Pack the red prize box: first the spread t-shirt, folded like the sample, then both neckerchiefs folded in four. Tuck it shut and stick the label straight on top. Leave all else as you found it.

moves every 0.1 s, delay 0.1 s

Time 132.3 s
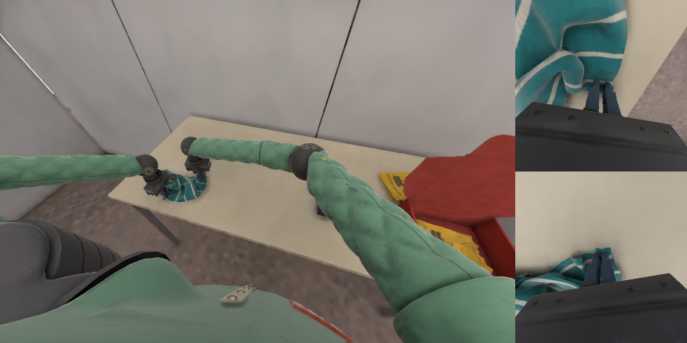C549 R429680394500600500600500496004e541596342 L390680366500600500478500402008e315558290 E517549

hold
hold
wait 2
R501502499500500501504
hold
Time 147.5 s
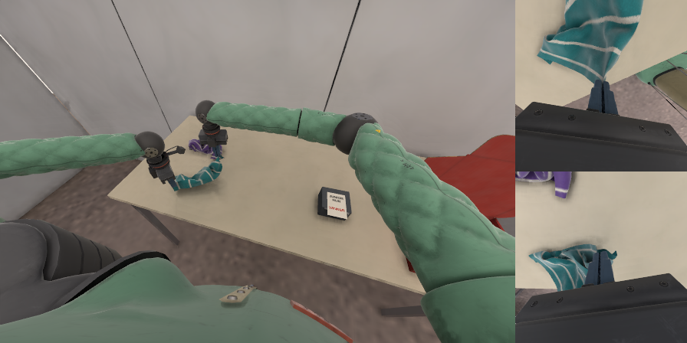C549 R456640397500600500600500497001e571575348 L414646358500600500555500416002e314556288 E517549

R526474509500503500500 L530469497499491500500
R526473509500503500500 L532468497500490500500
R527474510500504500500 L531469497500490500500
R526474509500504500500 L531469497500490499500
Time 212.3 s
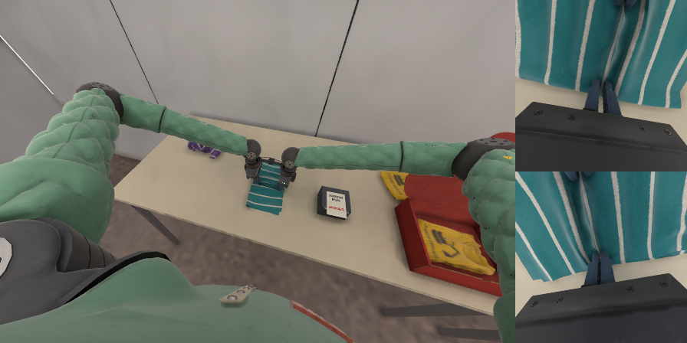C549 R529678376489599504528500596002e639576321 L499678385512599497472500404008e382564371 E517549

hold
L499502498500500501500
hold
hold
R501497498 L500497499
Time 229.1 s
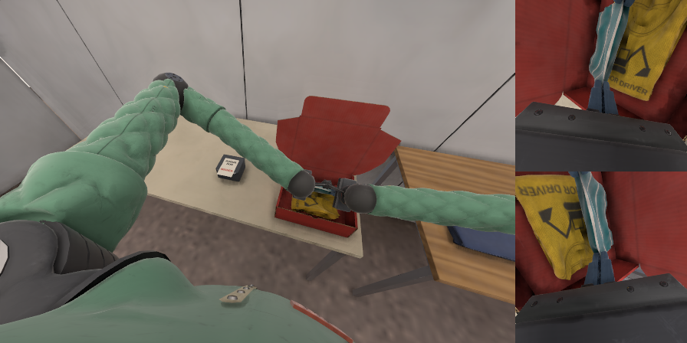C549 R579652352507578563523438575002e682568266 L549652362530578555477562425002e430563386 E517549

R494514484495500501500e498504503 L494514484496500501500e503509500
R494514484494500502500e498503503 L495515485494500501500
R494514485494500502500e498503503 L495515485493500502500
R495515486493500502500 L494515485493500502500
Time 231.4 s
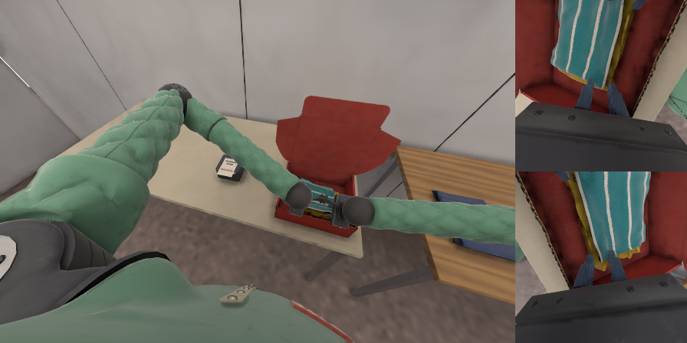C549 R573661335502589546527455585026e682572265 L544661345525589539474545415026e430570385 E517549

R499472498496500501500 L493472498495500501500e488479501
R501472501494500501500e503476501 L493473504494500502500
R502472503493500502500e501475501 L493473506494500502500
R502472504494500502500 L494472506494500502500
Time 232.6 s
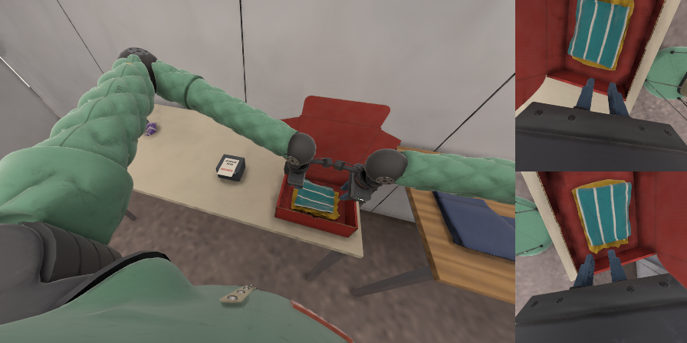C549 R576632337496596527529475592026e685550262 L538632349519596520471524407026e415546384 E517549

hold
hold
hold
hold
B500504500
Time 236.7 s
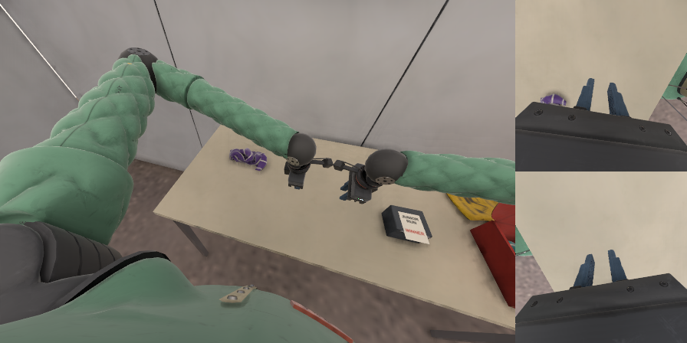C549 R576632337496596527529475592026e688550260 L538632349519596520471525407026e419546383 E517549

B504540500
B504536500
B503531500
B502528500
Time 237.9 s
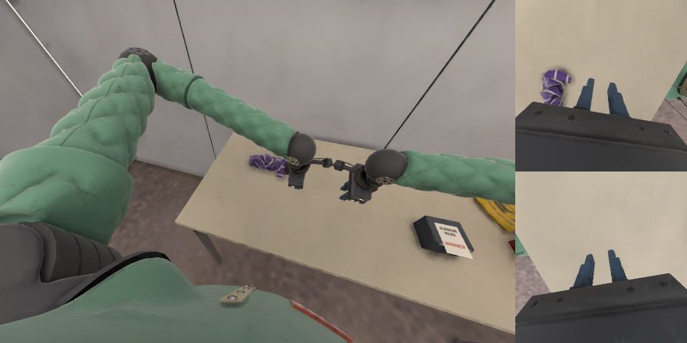C549 R576632337496596527529475592026e685550262 L538632349519596520471524407026e416546384 E517549

hold
hold
R495500504500500500514 L495500504500500500540
R492501509499500501500 L492501510499500500540
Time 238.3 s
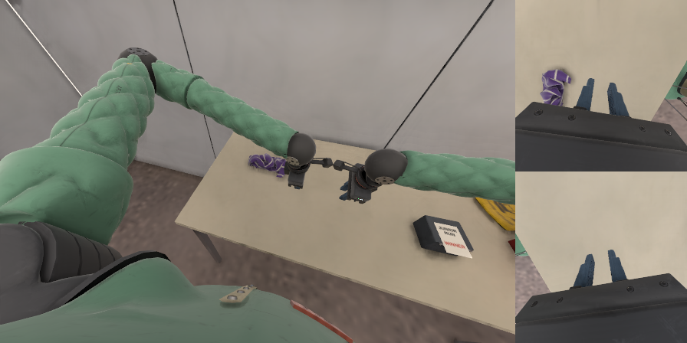C549 R576632337496596527529475592026e684550262 L538632349519596520471524407026e415546384 E517549

R488503516498500502500 L487502518498500501540
R485505521498500502500 L482504524498500502500
R481506526498499502500 L479505530497500502500
R479506528497499503500 L477505533497500502500
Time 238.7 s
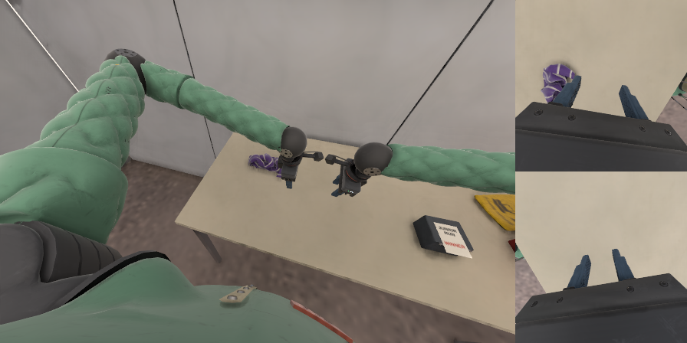C549 R572634344494597525530478593040e681551270 L533634357517597517471522407070e408547382 E517549

R478506530497500503500e481504535 L476506535497500502500e474501492
R479507529497500503500e481504534 L477506533497499502500e479500493
R479507530497500503500e480508534 L476505534497499502500e481500493
R479507530497500503500e478509533 L476505534496500502500
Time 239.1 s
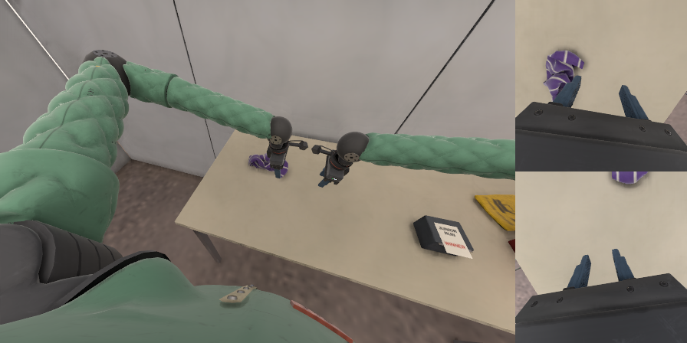C549 R562638358489598519530485594040e674553284 L523637373513598512471515406070e396546378 E517549

R479506530498499503500e478509531 L477505534496500502500
R479507530498499504500e478511529 L477506535497500502500
R479508529497500504500e478513528 L477506534497500502500
R480505530497500503500e478511527 L478504534497499502500
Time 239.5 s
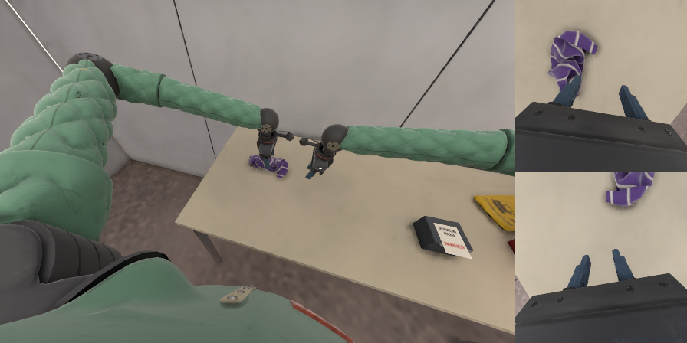C549 R553643372484598514530491595040e666556296 L512641389510599506470509405070e388547374 E517549

R480506529497500503500e476512527 L478505533497499503500
R481506529498500503500e475513526 L478505533497500503500
R482507526498500503500e477513523 L479505530498500502500
R485505522498499503500 L483504525498500502500
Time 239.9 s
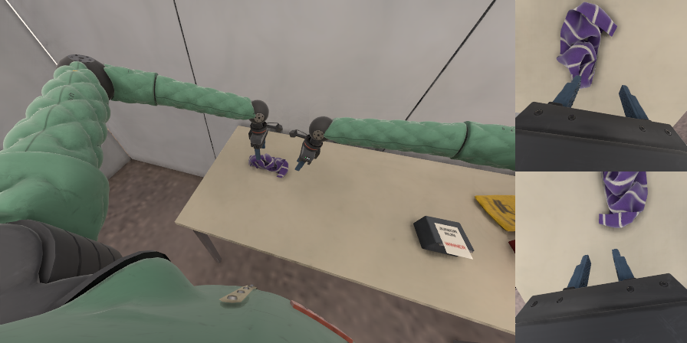C549 R545646385479597509530497595040e657560307 L503644404507600501470503404070e383548372 E517549

R488503516 L488502518
R493501510500500501500 L493500512499500501500
R497500504 L496499505
L499499500
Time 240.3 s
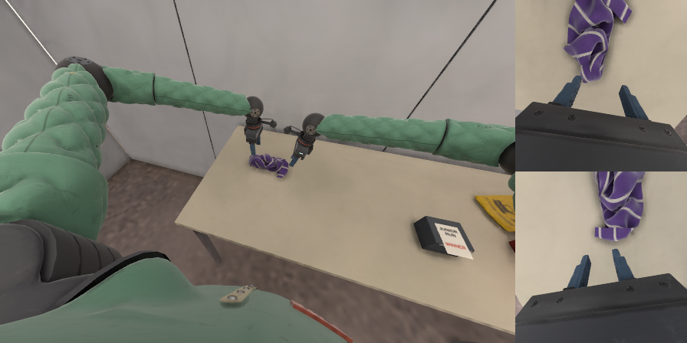C549 R540647391477597507529500596040e651562312 L498645411505600498470500404070e382549371 E517549

hold
hold
R500498499
hold
L501498499
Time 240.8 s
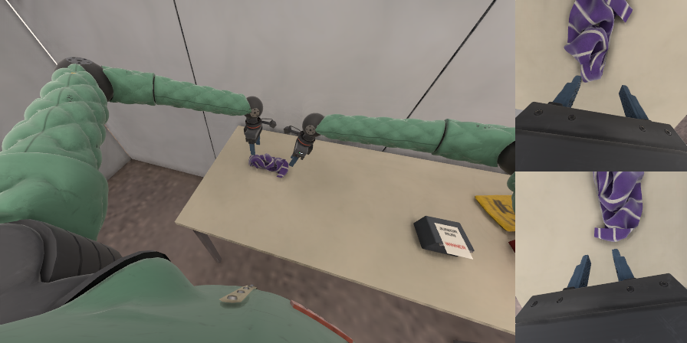C549 R540647392477597507529500596040e650563313 L498645412505600498470500404070e382549371 E517549

hold
hold
hold
R507497496500500502510 L508502495500502500494
R514494492501500505500 L515506491501504501500
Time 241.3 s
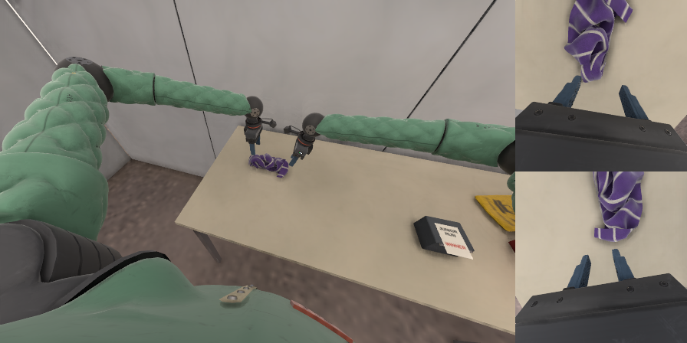C549 R540647392477597507529500596040e650563313 L498645412505600498470500405070e382549371 E517549

R523491488502500508500 L524510486501507502500
R528489484503500509500e529507468 L532513483501510502494e534509515
R531489482503500510500e529507465 L535514482501511501500e537509515
R531488483503500511500e529508462 L534515481501511501494e538511513
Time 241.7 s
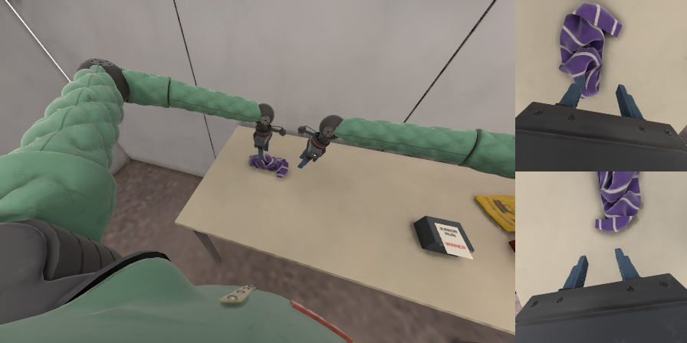C549 R550644387465593511529500596050e661564301 L509651406503600499459500409058e391551375 E517549

R530488483503500511500e527510461 L532516481501510502500e539513512
R529487483503500511500 L531517482501510502494e539513512
R526487483504500512500 L524518487501507501500e533514509
R524487483505500514500 L515520491500503500494e525515506
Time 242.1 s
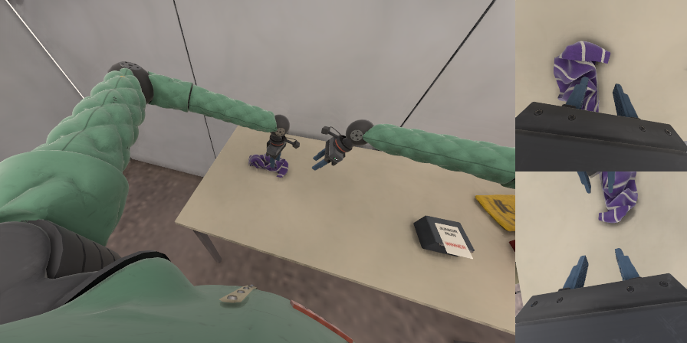C549 R563639380450586515529500596050e674566283 L523659398500600500445500416046e405554381 E517549

R522487482505500516500 L509523492
R519487483504500516500 L506521495500501500494
R515489486504500513500 L504518496
R509492491503500509500 L502512497
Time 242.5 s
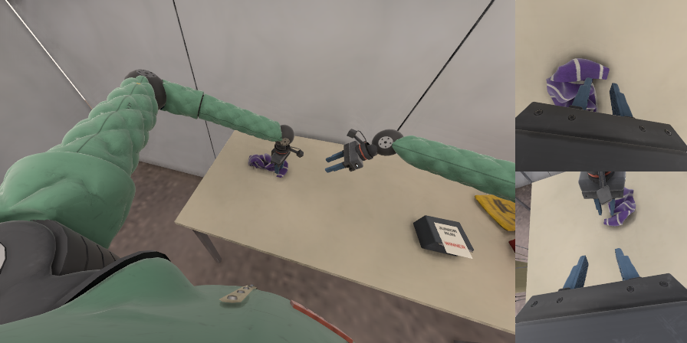C549 R573633373433571521530500595050e683572262 L527668396500600500443499418034e412560383 E517549

R503496496 L500505499
hold
hold
L499498499500500499497
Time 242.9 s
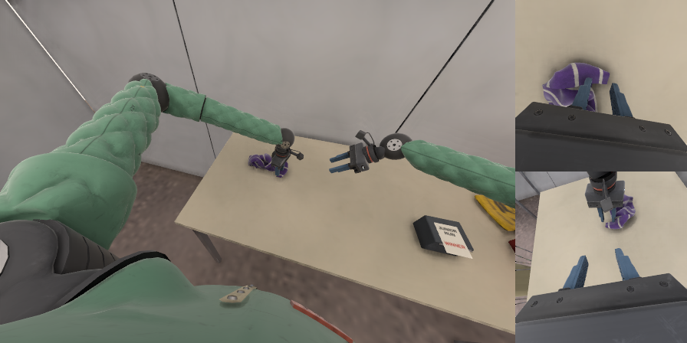C549 R575632371429566522530500595050e684575256 L528671396500600500443500418034e413562383 E517549

L499498499501500499497
R499498498
hold
hold
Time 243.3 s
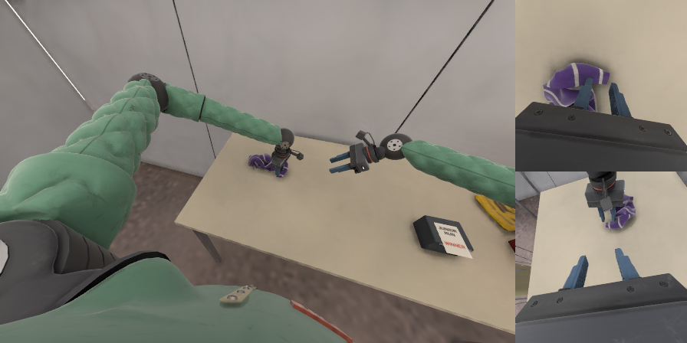C549 R575632371429566522530500596050e685575256 L528671396500600500443501418031e413562383 E517549

hold
R497499500 L498499500
L497499500
hold
hold
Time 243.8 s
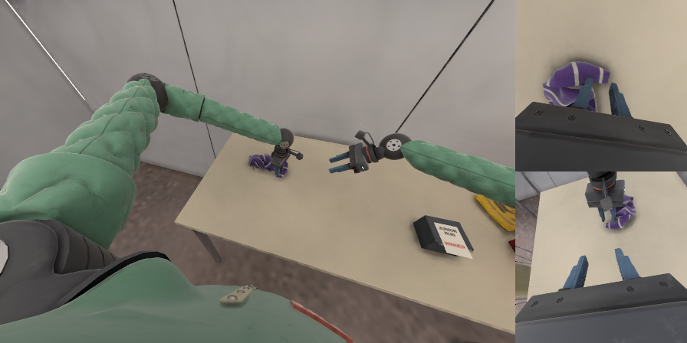C549 R574632371429567522530500596050e684575256 L527671396501600500443501418031e413562383 E517549

R498499499500500501500
hold
L498500499
L498505500
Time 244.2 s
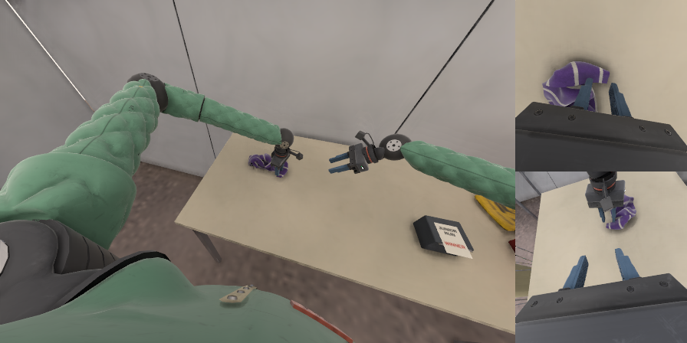C549 R574633371428566522530500596050e684575256 L527671396500600500443501418031e412562383 E517549

L498510500
L498511499
R499498499 L498511500
L498511500
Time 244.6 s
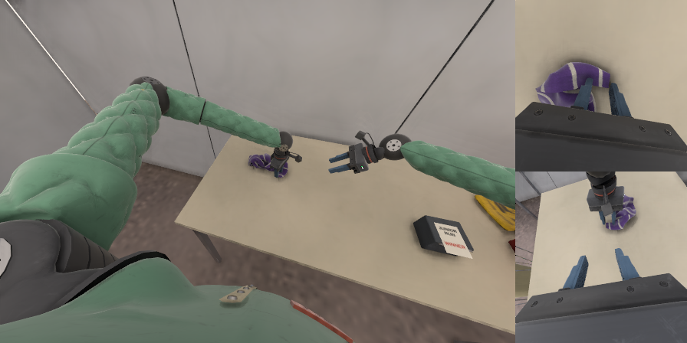C549 R574633371428566522530500596050e684575256 L527675396500600500443500418031e413564382 E517549

L498508499e508506501
hold
hold
L499502499
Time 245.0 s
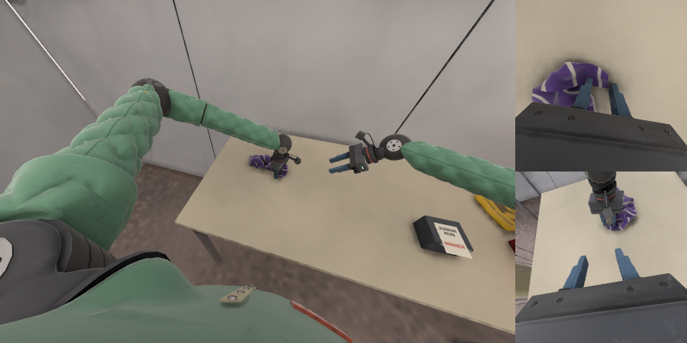C549 R574633371428566522530500596050e684575256 L526678397501600501443501418031e414566383 E517549

hold
L498502498499500501500
L498502498499500501497
hold
L499502499499500500497
hold
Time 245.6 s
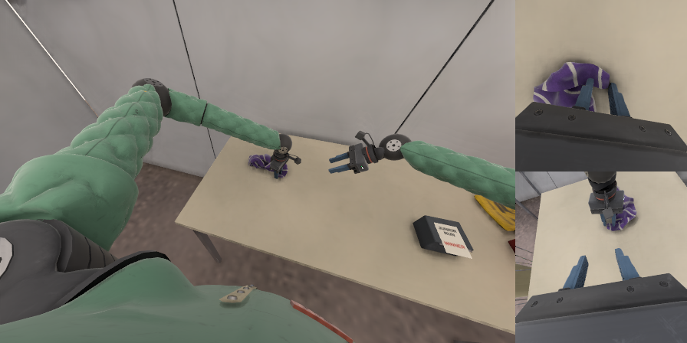C549 R574633372428566522530500596050e684575256 L526678397500600501443501418028e414566383 E517549

L498502498500500500497
hold
L498502498499500501497
hold
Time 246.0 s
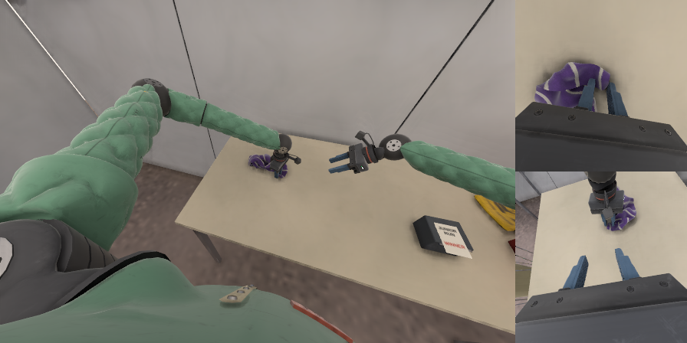C549 R574633371428566522530500596050e684575256 L527678397501600501443501418023e414566383 E517549

L498502498499500500497
hold
L498502498499500501497
hold
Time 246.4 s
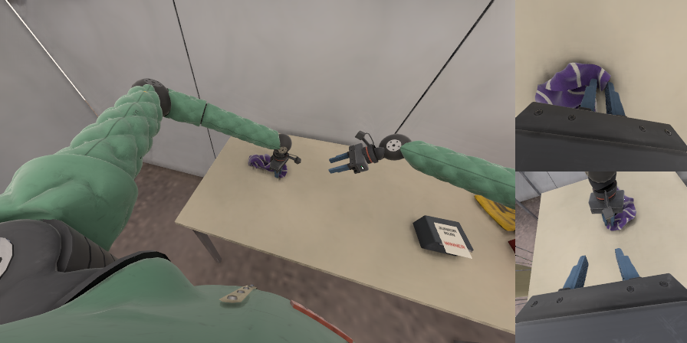C549 R574633371428566522530500596050e684575256 L526678397501600500443501418017e413566383 E517549

L499502498500500500497
hold
L498502498499500500497
hold
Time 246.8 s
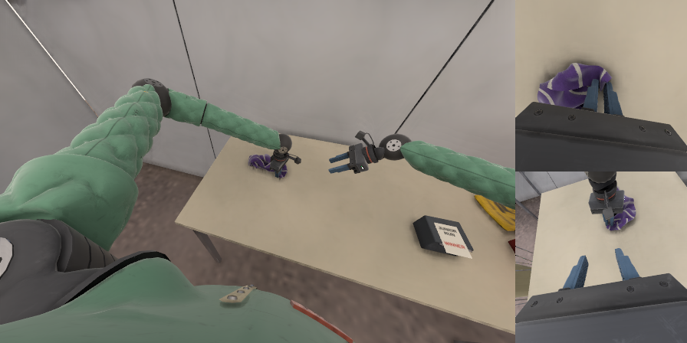C549 R574633371428566522530500596050e684575256 L527678397501600501444501417011e414566383 E517549

L498502498500500501497
hold
hold
L498502498499500500500
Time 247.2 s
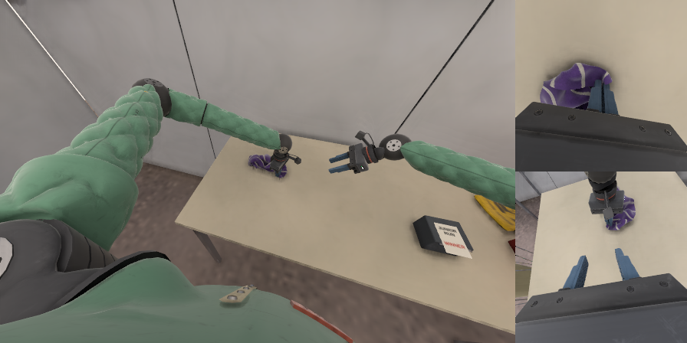C549 R574633371428566522530500596050e684575256 L526678397500600501444501417002e414566383 E517549

hold
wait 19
L498502498500500500497
hold
hold
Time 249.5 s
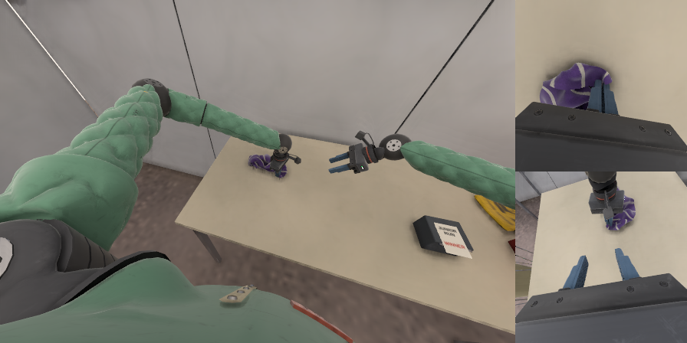C549 R574633371428566522530500596050e684575256 L526678397501600501444501417002e413566383 E517549

L499502498499500501504
hold
hold
hold
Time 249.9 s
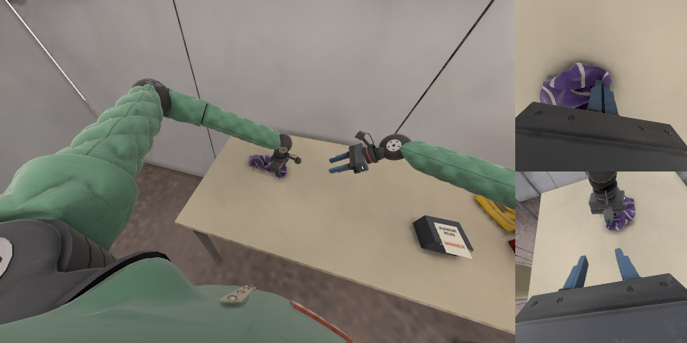C549 R574633371428566522530500596050e684575256 L527678397500600500444500417002e414566383 E517549

L498502498
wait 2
L498496497
L498489496
L499479496
L499470495
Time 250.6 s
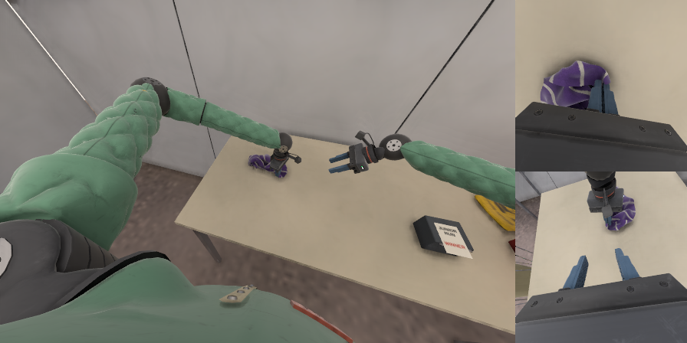C549 R574633371428566522530500596050e684575256 L526675395500600500444500417002e413565382 E517549

L499463495e498482501
L498460494e496481500
L499458494e497480500
L499459494
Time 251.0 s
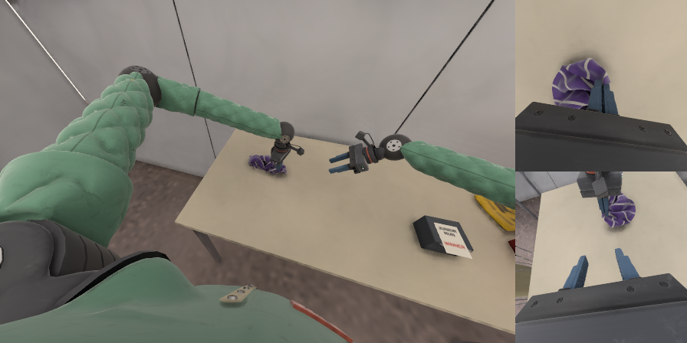C549 R574633371428566522530500596050e684575256 L526662394500600500444500417002e410557382 E517549

L499461494
L499456496
L499459495e498482499
L499459495e501480499
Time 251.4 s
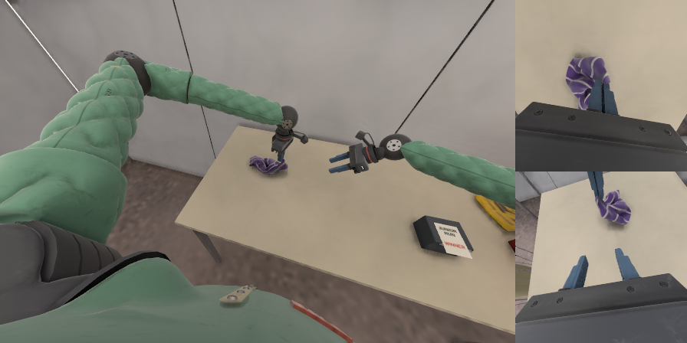C549 R574633371428566522530500596050e684575256 L526642392500600500444500417002e406548381 E517549

L499459495
L499459495
L500458495
L499459495e500483498
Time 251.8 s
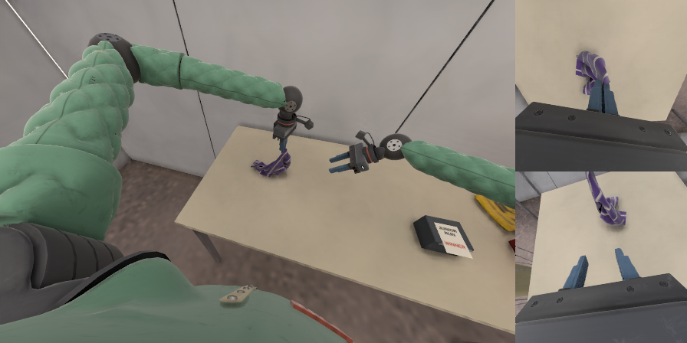C549 R574632371428566522530500596050e684575256 L526626390500600500444500417002e404538380 E517549

L499459495e502482498
L499458496e502484498
L499458495e500483497
L499459495e501483497
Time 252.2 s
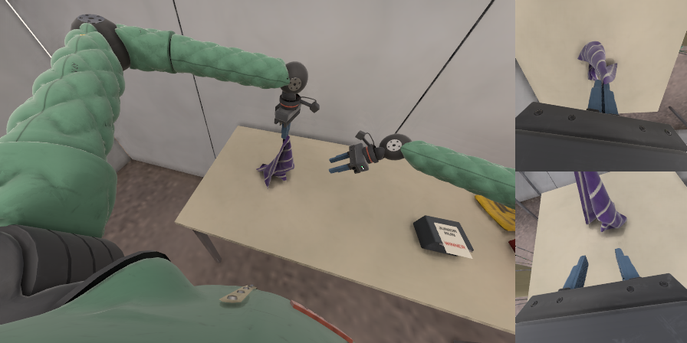C549 R574632371428566522530500596050e684575256 L526606388500600500444500417002e402529378 E517549

L499459495
L500458495
L500458495
L499458495e503484497
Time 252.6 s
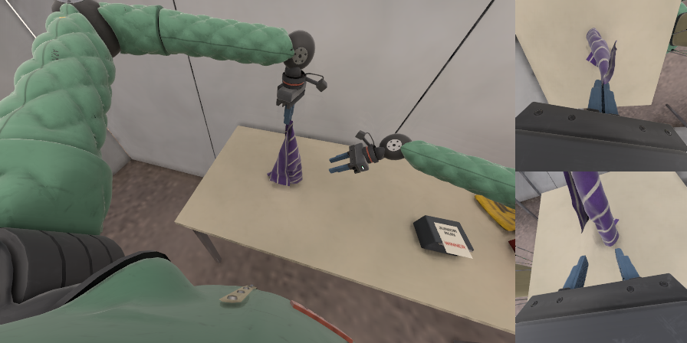C549 R574632371428566522530500596050e684575256 L527590386500600500444500417002e401521376 E517549

L499457495e503482496
L499460495e504485497
L499464495e503486497
L499467496
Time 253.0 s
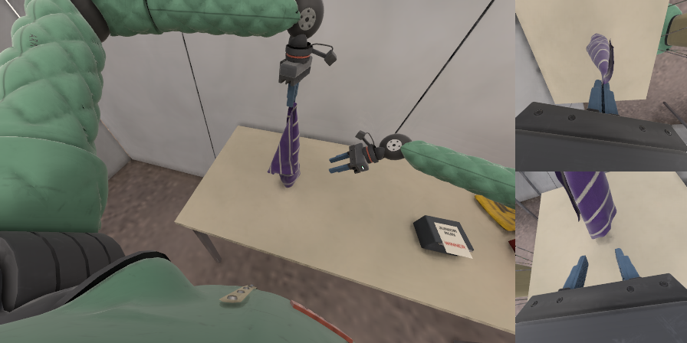C549 R574632371428566522530500596050e684575256 L527573385500600500444500417002e401512374 E517549

L498476497
L499483498
L499490499
hold
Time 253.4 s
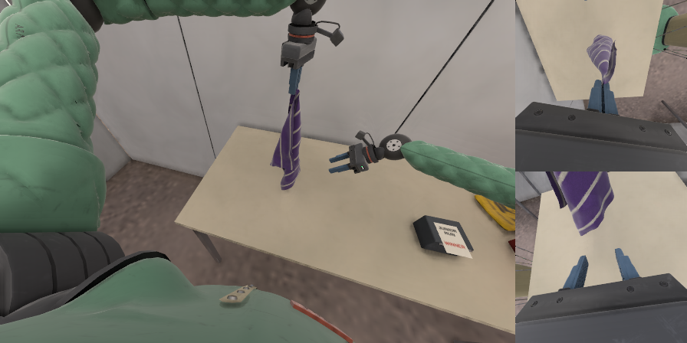C549 R574632371428566522530500596050e684575256 L527561384500600500444500417002e401508372 E517549

L498499499
hold
hold
hold
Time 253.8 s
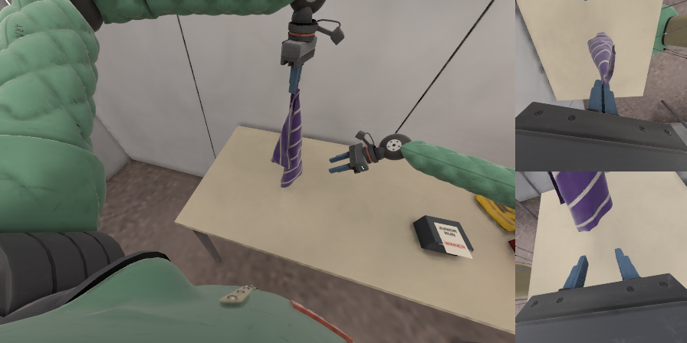C549 R574632371428566522530500596050e684575256 L527561384500600500444500417002e401507372 E517549

L498499498
hold
hold
hold
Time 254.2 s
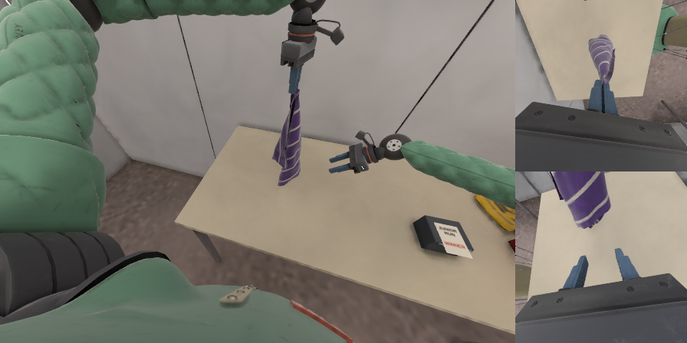C549 R574632371428566522530500596050e684575256 L527561383500600500444500417002e401507372 E517549

hold
hold
hold
hold
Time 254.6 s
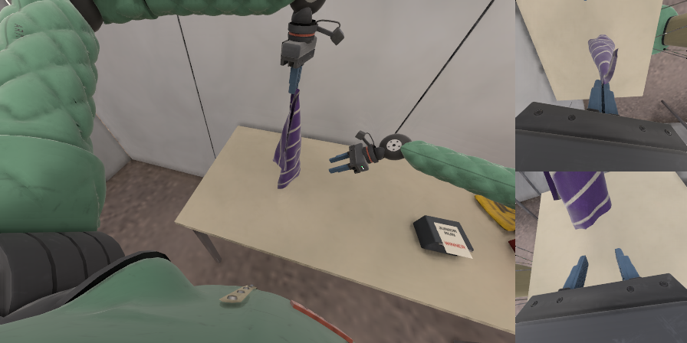C549 R574632371428566522530500596050e684575256 L527561383500600500444500417002e401507372 E517549

hold
hold
hold
hold
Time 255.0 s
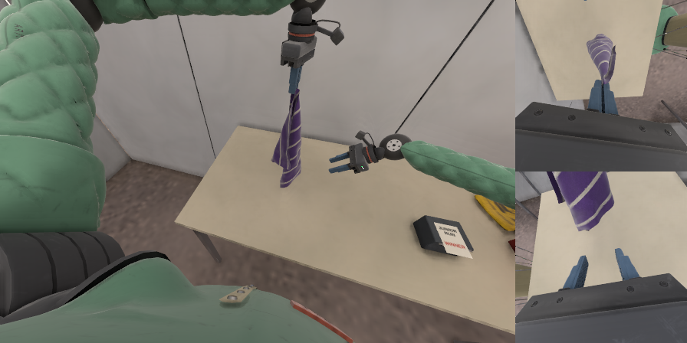C549 R574632371428566522530500596050e684575256 L527561383500600500444500417002e401507372 E517549

hold
hold
hold
hold
